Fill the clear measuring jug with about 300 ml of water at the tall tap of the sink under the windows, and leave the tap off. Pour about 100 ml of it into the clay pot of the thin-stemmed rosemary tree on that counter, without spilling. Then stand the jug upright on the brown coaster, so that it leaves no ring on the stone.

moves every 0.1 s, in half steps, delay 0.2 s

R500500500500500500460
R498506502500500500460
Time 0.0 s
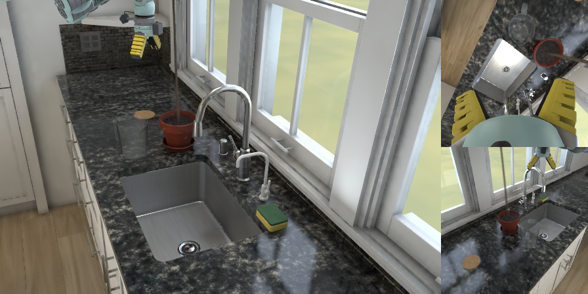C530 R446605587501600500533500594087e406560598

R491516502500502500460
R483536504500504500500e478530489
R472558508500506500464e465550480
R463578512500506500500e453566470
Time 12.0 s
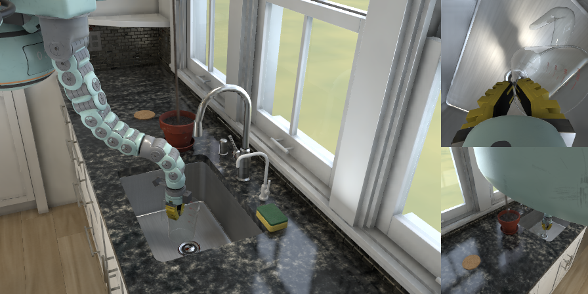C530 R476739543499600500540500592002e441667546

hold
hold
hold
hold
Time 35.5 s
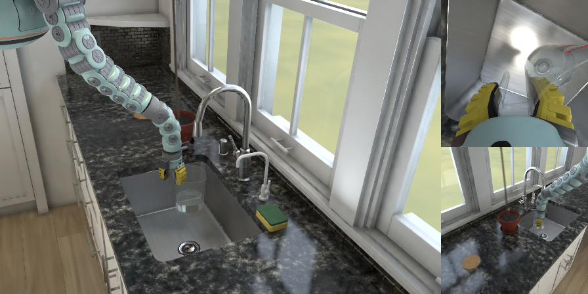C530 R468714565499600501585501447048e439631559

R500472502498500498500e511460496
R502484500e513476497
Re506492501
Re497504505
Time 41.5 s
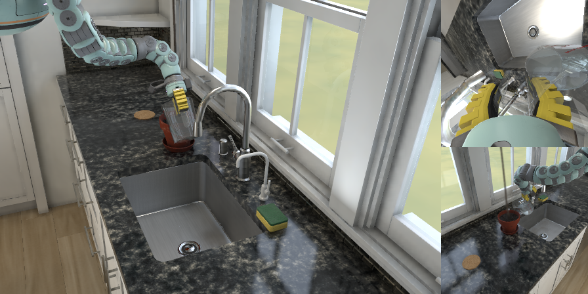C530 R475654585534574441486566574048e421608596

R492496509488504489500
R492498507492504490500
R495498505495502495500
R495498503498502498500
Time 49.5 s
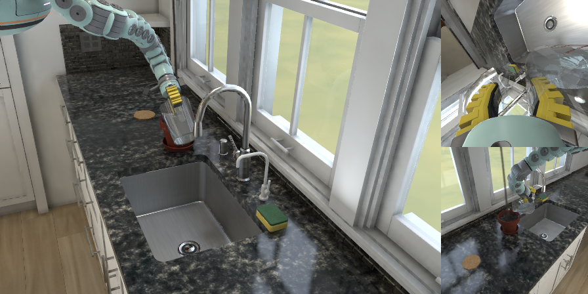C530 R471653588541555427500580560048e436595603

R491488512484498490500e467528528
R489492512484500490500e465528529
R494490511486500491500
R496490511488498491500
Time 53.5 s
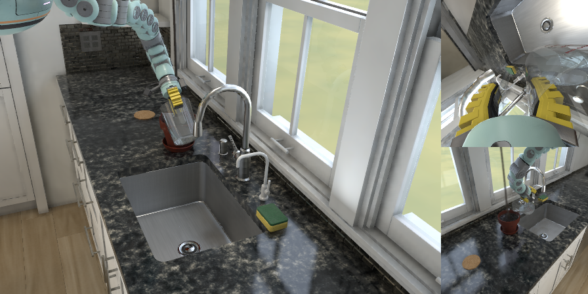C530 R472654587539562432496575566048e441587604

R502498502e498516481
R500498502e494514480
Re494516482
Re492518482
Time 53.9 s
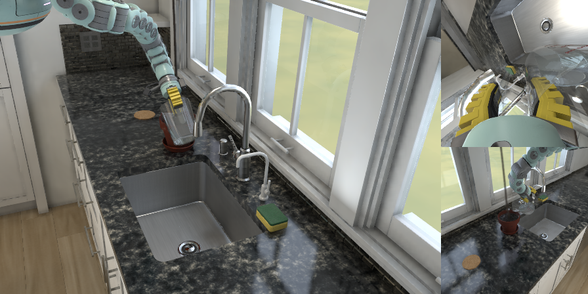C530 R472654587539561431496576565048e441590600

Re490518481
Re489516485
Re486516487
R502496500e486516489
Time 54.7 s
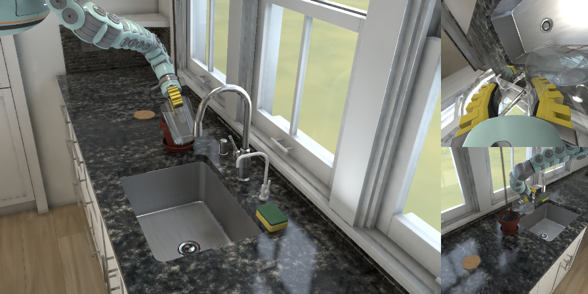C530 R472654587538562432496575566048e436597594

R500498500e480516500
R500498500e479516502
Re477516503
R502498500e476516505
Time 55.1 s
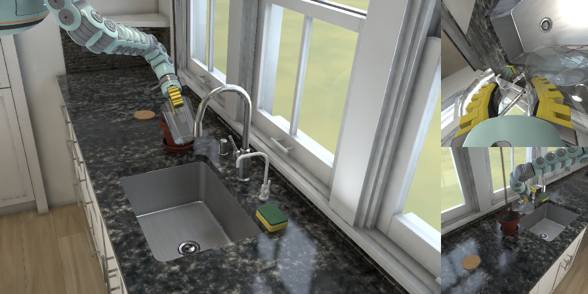C530 R472654587539562432496575566048e432600594

Re476516509
Re475516511
R500500500e475516511
Re477516511
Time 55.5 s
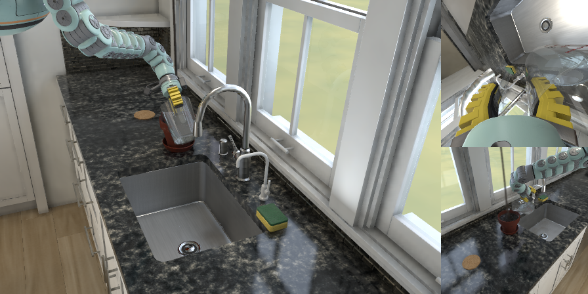C530 R472654587538562431496575566048e427603595

R500500498e480514508
Re482514508
Re484514509
hold
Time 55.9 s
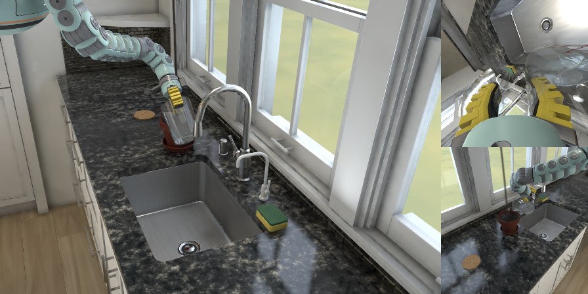C530 R472654587539562432496575566048e423606597

R504496501503498503500
R507500497507496508500
R512500492514496513500
R515500489519494516500
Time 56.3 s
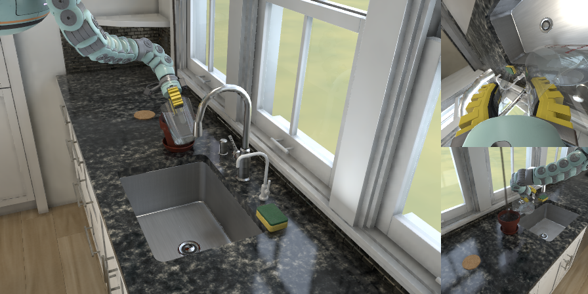C530 R472654587538564433494574567048e422607597

R517500487524492520500
R509504488528490524500
R500506480530490523500
R489504475530492521500
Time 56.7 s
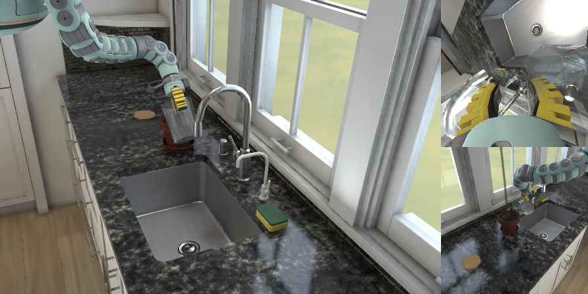C530 R475655584531579446480560577048e422605595

R472508469530492523500e481514482
R466506468530492521500e480522477
R464502470535490520500e485518472
R462502469534492522500e492506470
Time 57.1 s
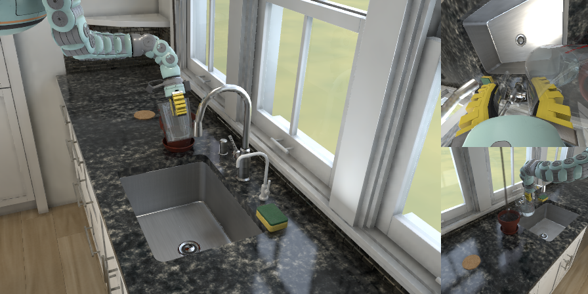C530 R471657578520592466468539586048e419605591

R462506469532492521500e503506468
R458506477531494519500
R449504489525496518500
R439502509519500514500
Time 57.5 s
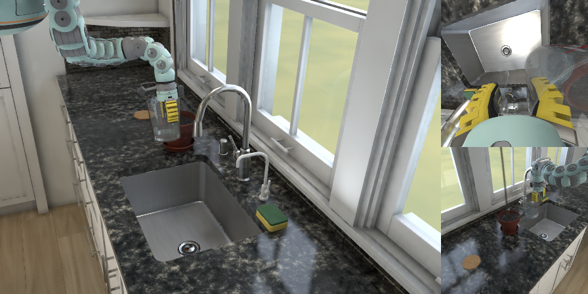C530 R464658573509599487460515590047e418606585

R428498532512506509500
R418498548507512506500e424496512
R413496561503514503500e410502507
R417496570500516502500e413504504
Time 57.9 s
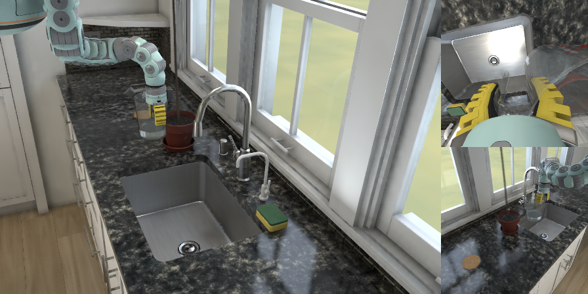C530 R451658576502600499461501592047e407604586

R423498582500518502500e425496508
R432500590502518502500e443498510
R442500598504520501500e460498516
R453498603504522501500e475500521
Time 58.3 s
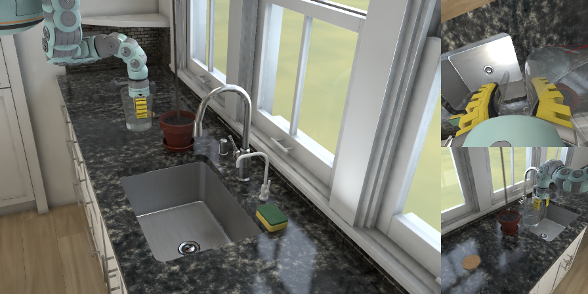C530 R434658590501600499472502596047e391604587

R458494608504522501500e490500528
R464490609506520501500e499494535
R470484610506518501500
R478474612508518502500
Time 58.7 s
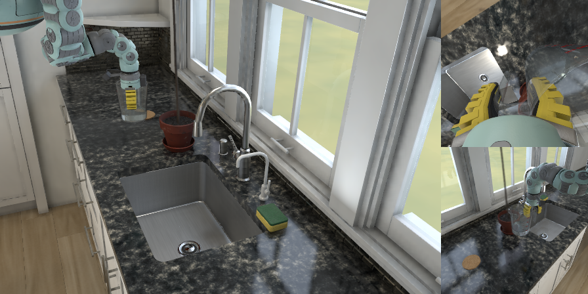C530 R424658613501600499488501599047e388604592

R484466613510516502500e527480547
R486458614512514501500
R487452610510514500500
R488444606510512502500
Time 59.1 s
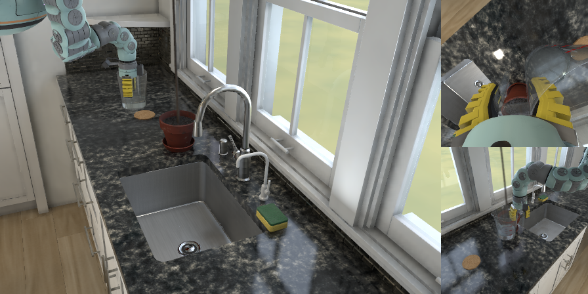C530 R420653633501600501498499600047e392600602

R491436598510512502500
R491426590510510502500
R491418582508510500500
R494410574508508500500
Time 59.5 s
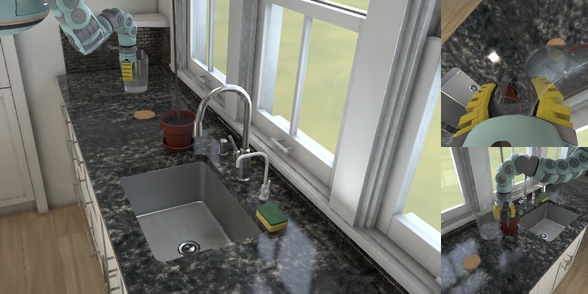C530 R417643652501600505506495600047e403590613

R496402567506508499500
R495400560506506501500
R493410554504506501500e522410541
R495424544504506499500e517412534
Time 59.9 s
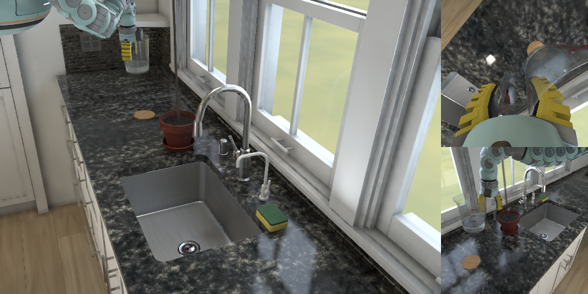C530 R415623668502600508512492599047e411574623

R498448530504504499500e512428521
R498466520e506456511
R500484508e502480502
hold
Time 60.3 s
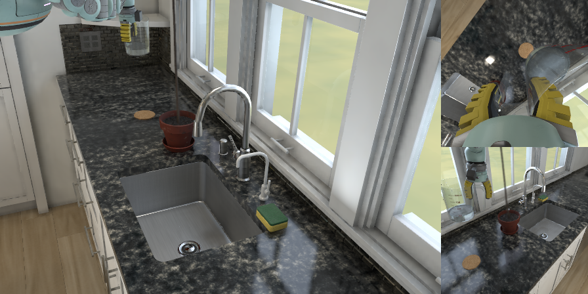C530 R414612674502600509515490598047e413559629

hold
hold
hold
R502496502504500501500
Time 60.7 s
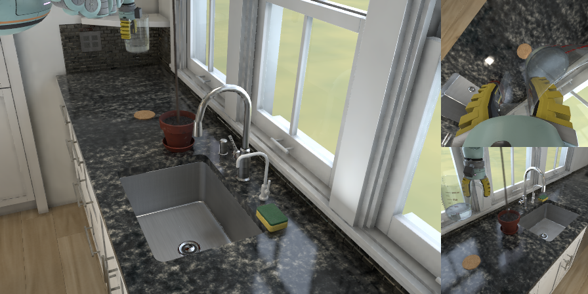C530 R414611674502600509515490598047e413559629

hold
R503496503
R502498502
hold
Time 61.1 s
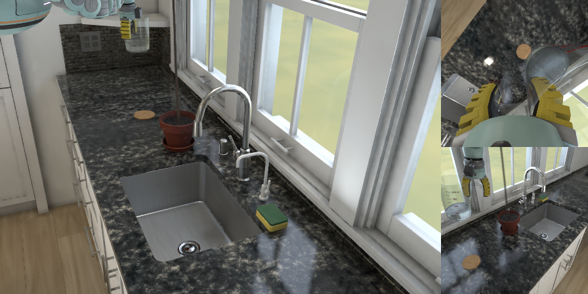C530 R414611675501599510515490598047e414559628

hold
hold
R502498502
R502502502
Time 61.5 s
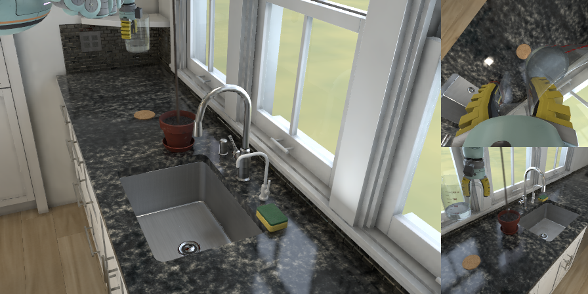C530 R414611675501599510515490598047e414559628

R500512502
R500522502e498526500
R500522500e500530500
R500514500e502520500
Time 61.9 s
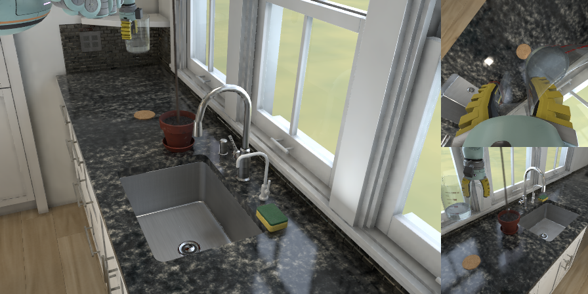C530 R414613675502599510515490598047e413561629

Re502506500
hold
hold
hold
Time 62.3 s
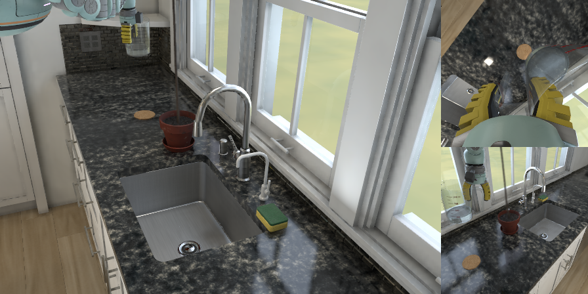C530 R414615675501599510515490598047e413563628

hold
hold
hold
hold
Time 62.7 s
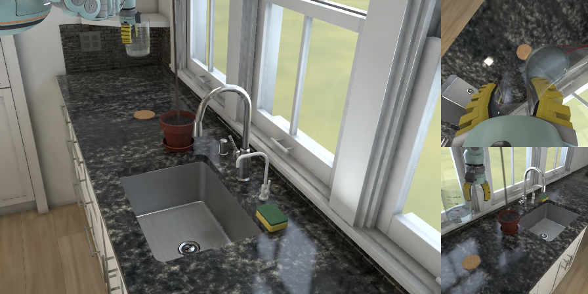C530 R414615675501599510515490598047e413563628

hold
hold
hold
hold
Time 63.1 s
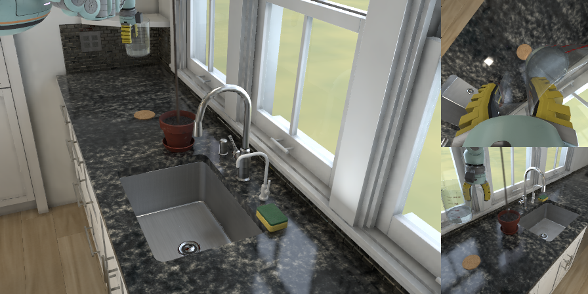C530 R414615675501599510515490598047e413563628

hold
R500498500
R500504500
R500514500
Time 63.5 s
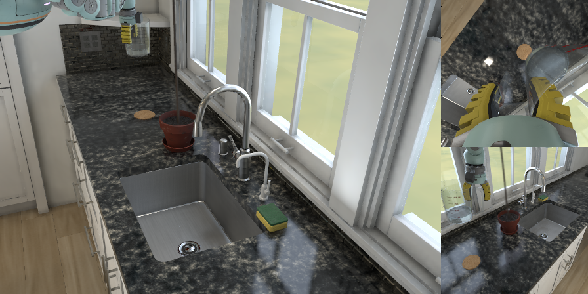C530 R414615675501599510515490598047e413563628

R502524502e502520500
R502532502e502532500
R500532500e502538500
R500522500e500536500
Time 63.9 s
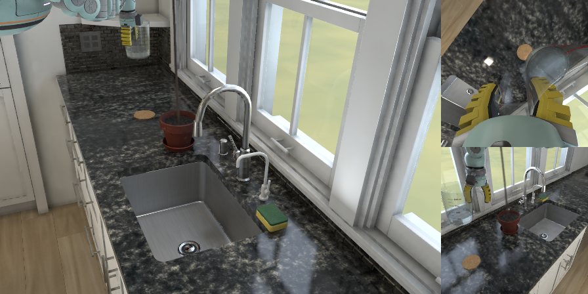C530 R414619675502599510515490598047e413567628

R502522502e502526500
R502522502e502522500
R500518500e502518500
R500506502e502512500
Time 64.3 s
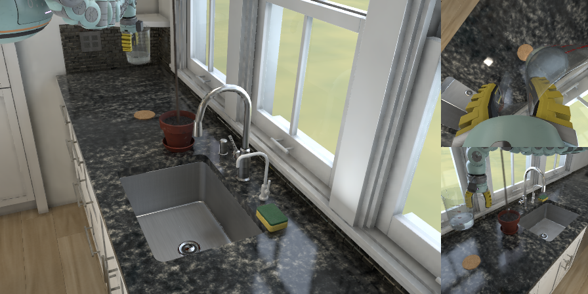C530 R414625675501599510515490598047e413572628

R500510502e502514500
R500514502e502520500
R500520500e502526500
R502516502e502520500
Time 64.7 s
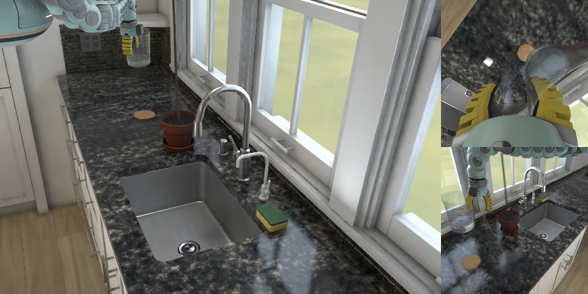C530 R414628675501599510515490598047e413575628

R502514500e502524500
R500518502e502522500
R500520500e504522501
R500516502e504516501
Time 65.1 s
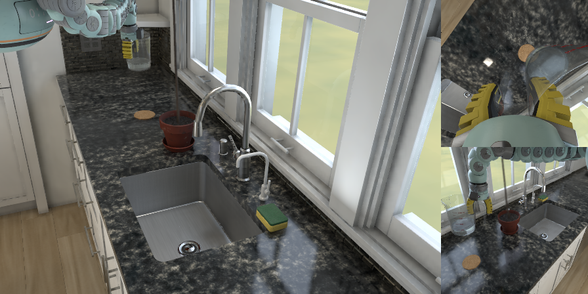C530 R414632675501599510515490598047e413580628

R500518502e502526500
R502524502e502530500
R500526500e502530500
R502518502e502520500
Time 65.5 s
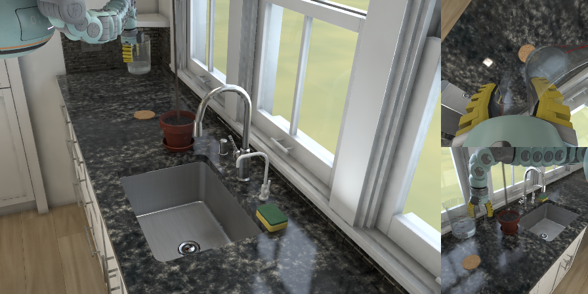C530 R414637675501599510515490598047e413584628

R500516502e502520500
R502518502e502522500
R500516500e502522498
R500518500e502530500
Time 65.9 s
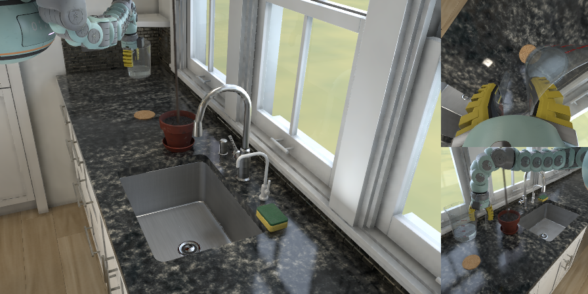C530 R414641675501599510515490598047e413588628

R500524502e502530500
R500528502e502530500
R502530502e502530500
R500524500e502528498
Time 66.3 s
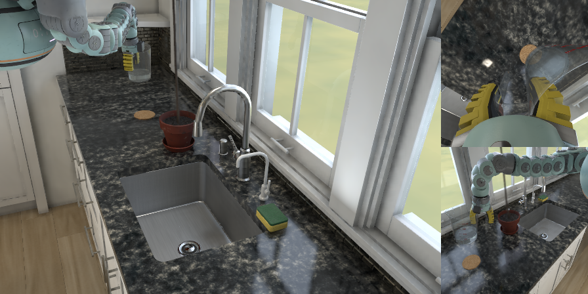C530 R414646675501599510515490598047e413593628

R500520500e502522500
R502510502e502514500
R502508502e502512500
R500510502e502514500
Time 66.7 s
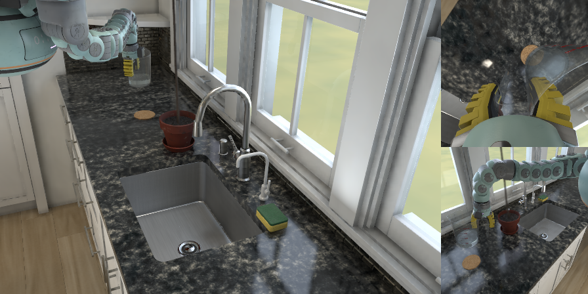C530 R414651675501599510515490598047e413597628

R500512502e502518500
R500518500e502524500
R500512502e502518500
R502516500e502526500
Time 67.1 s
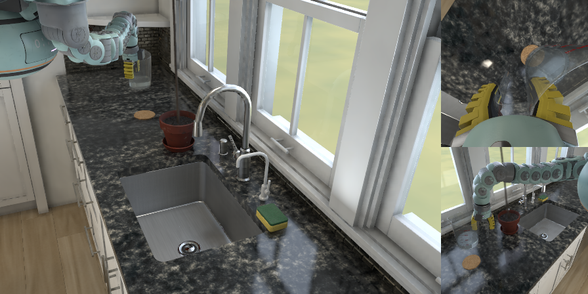C530 R414654675501599510515490598047e413601628

R502518502e502524500
R500520500e502522500
R500512502e502512500
R502510502e502514500
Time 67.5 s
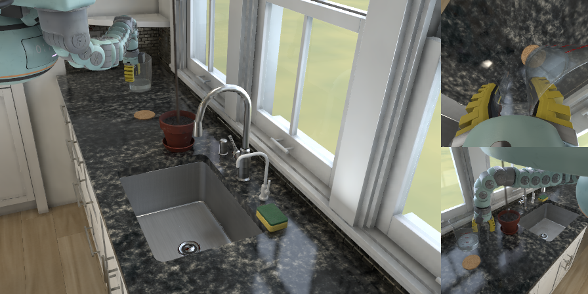C530 R414658675501599510515490598047e413604628

R500510502e504514501
R500520502e502524500
R500520500e502526498
R500520500e502526500
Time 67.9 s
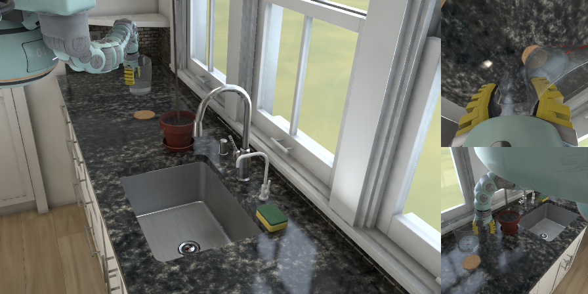C530 R414660675501599510515490598047e413607628

R502514502e502520500
R502514502e502518500
R500516502e502520500
R500520502e502524500
